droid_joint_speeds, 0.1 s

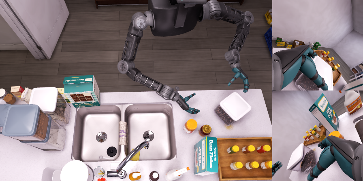R joints 33 28 -44 97 62 -36 71, 581 30 169, -7 96 -28, 97 -1 -26, 96, tips 15 -12 123, 21 106 124, 4 106 125, -13 107 122. L joints -6 66 -10 131 1 -51 149, 548 314 224, 77 -53 -36, -53 -84 10, 96, tips 15 12 123, 21 -106 124, 4 -106 125, -13 -107 122. Torso joints 461. Base. Camera 1028 -450 1515, -41 7 -91, 19 98 -1

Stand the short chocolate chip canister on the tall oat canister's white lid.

[-0.09, -0.65, -0.08, -0.58, -0.48, 0.32, 0.30, 0.00, 0.000, 0.000, 0.000, 0.000, 0.000, 0.000, 0.000, 0.000, 0.000, 0.000, 0.000, 0.000, -0.50, -1.19, 0.34, -0.30, -0.56, 0.47, -0.31, 0.00, 0.000, 0.000, 0.000, 0.000, 0.000, 0.000, 0.000, 0.000, 0.000, 0.000, 0.000, 0.000, 0.008, 0.000, 0.000, 0.00]
